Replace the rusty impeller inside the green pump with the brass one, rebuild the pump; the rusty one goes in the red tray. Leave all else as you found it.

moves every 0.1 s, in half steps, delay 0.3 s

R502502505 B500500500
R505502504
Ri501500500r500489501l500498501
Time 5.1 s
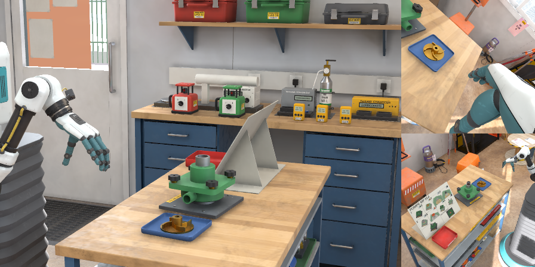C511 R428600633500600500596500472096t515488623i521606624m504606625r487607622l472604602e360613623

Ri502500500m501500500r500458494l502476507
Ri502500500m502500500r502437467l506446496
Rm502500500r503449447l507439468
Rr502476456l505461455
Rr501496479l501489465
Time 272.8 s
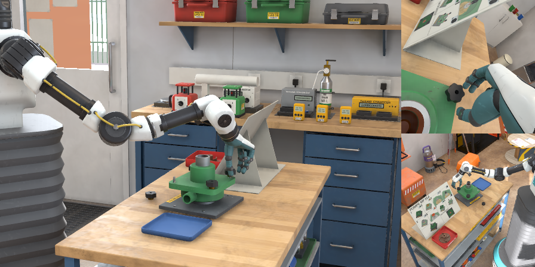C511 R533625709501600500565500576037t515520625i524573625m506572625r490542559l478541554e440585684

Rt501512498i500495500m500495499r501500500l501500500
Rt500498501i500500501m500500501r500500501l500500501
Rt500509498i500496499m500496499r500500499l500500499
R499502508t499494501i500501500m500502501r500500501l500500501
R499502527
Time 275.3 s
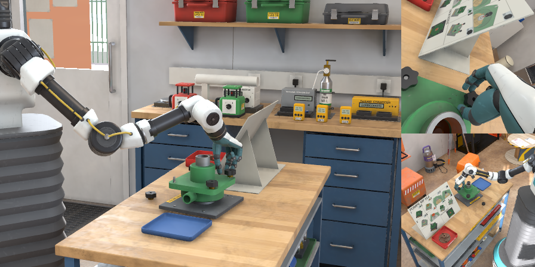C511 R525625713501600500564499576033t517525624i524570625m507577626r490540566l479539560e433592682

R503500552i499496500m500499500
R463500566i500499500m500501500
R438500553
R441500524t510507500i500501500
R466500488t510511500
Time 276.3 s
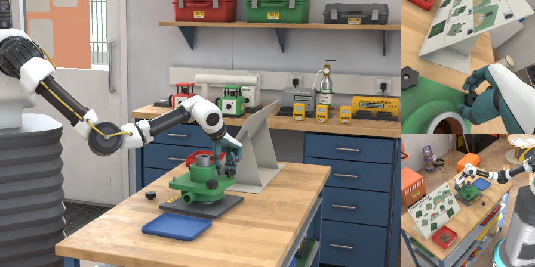C511 R525625713501600500564499576033t517525624i523570625m507576627r490540566l479539560e433593682

R502500551i500497500m500499500
R461500565m500501500
R438500553
R441500524t510507500
R468500487t510511500
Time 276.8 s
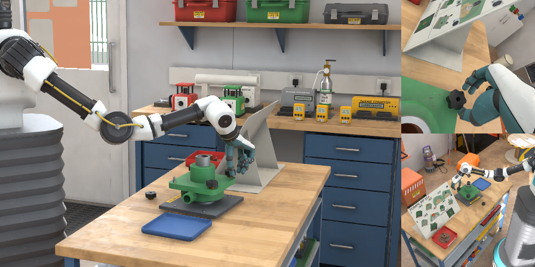C511 R533625713501600499565500576034t510520624i524569625m506569625r490540566l479539560e440585687

R505502453t502504500
R531504445t499500500
R553504455
R558506478m499491498
R535504516i498493499m500495499
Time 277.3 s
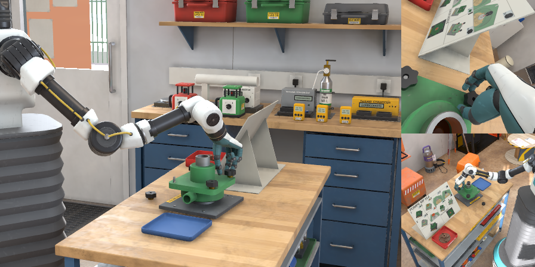C511 R525625713501600500564499576033t517525624i524569626m507577626r490540566l479539560e433592682

R502500551m500499500
R463500566
R440500553
R443500525t509507500
R468500487t509511499
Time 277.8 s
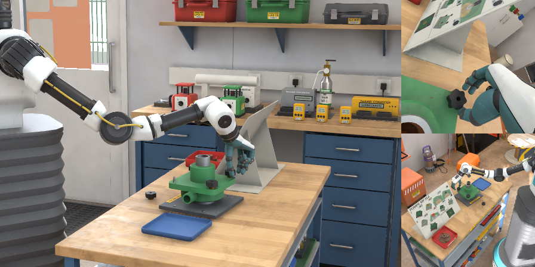C511 R533626713501600499565500576034t510520624i524569625m506569625r490540566l479539560e440585687

R503502453t502504500
R532504443t500501500
R553504455t499498500i500501500
R558506478m499491498
R535504516t499499500i499493499
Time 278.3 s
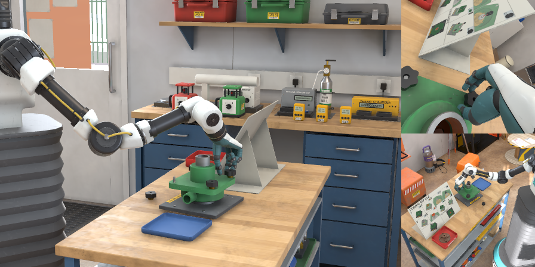C511 R525625713501600500564499576032t516525624i523569625m507576626r490540566l479539560e433593682

R503500552m500499500
R463500566i500499500m500501501
R440500553
R441502524t510507500
R468500487t510511500
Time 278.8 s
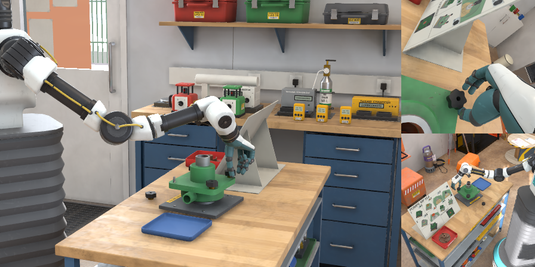C511 R533626713501600499565500576034t510520624i524569625m506569625r490540566l479539560e440585687

R503502454t503504500
R531504445t499501500
R553504455m499496499
R559506476t498499500m499491498
R535504516i498492499
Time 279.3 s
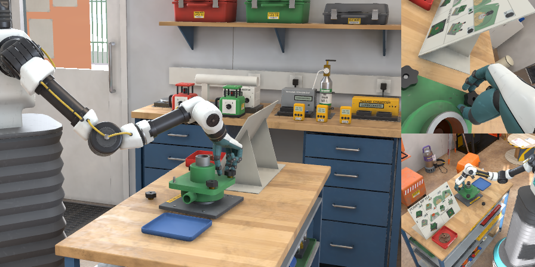C511 R525626713501600500564499576033t517525624i524570625m507576627r490540566l479539560e433593682

R503500554t500499500m500499499
R463500566i500499500m500501500
R440500553i500501500
R441500524t510507500
R468500489t509511499
